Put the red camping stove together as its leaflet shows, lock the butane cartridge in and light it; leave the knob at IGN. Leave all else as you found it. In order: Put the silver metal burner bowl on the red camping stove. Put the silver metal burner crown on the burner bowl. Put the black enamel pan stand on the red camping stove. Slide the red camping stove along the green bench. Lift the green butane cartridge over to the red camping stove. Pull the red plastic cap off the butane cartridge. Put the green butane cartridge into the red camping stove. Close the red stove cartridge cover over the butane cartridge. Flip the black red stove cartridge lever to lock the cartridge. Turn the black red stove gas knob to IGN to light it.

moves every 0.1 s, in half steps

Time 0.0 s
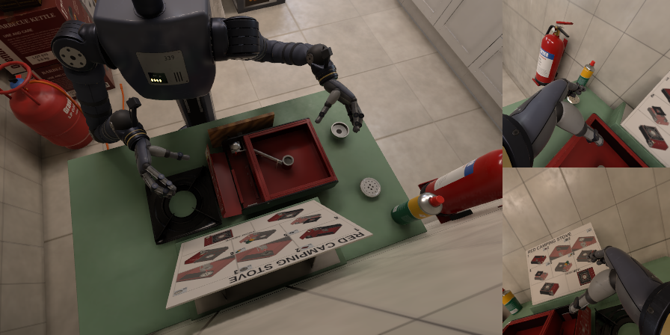C567 R459667313591533473485464408096t515488623i521606624m504606625r487607622l472604602e369720375 L573677358478543412403504526096t515512623i521394624m504394625r487393622l472396602e517702459

hold
R500494500 L500494500
R500480500e500482498 L500480500e502482500
R500464500e500464500 L500464500e500464500
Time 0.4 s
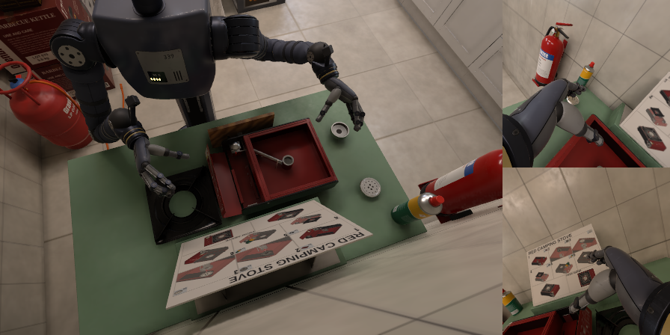C567 R459664313591533473485464408096t515488623i521606624m504606625r487607622l472604602e370718374 L573674358478543412403504526096t515512623i521394624m504394625r487393622l472396602e517701459

R500452500e500456498 L500452500e502454500
R500450500e503456494 L500450500e506456501
R500454500e503458496 L498454500e502456500
R500464500e497460504 L500462500e496460499
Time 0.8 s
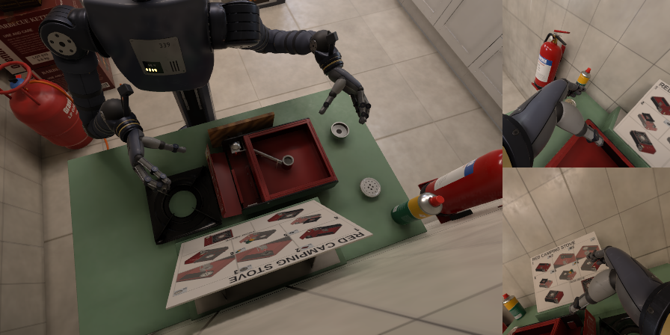C567 R459654313590533473485464408096t515488623i521606624m504606625r487607622l472604602e370709373 L573664358478543412403504526096t515512623i521394624m504394625r487393622l472396602e518691459

R500476500e491466513 L500476500e490468498
hold
hold
hold
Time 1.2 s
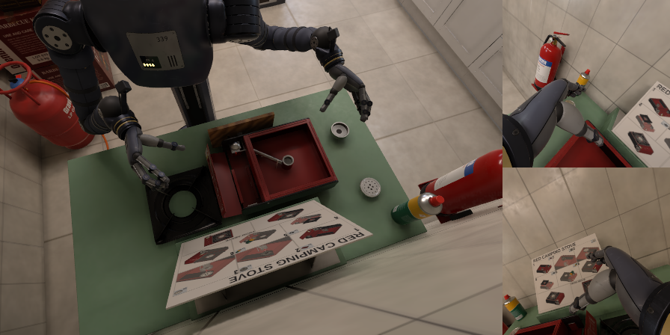C567 R459652313590533473485464408096t515488623i521606624m504606625r487607622l472604602e369704375 L573662358478543412403504526096t515512623i521394624m504394625r487393622l472396602e516687459

R500498500
hold
hold
Li501500500r500507501l500501500
